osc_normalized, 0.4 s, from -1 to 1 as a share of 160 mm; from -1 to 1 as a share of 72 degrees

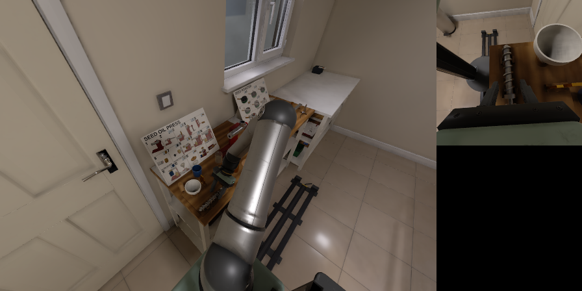R 305 -235 862, 0 57 -82, 100 0 0, 46. Base. Head -47 42. Camera -11 88 1597, 50 -54 -67, -73 -68 0

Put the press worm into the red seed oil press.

[-0.001, 0.063, -0.089, 0.000, 0.000, 0.000, 0.16, 0.000, 0.000, 0.000, 0.000, 0.000]
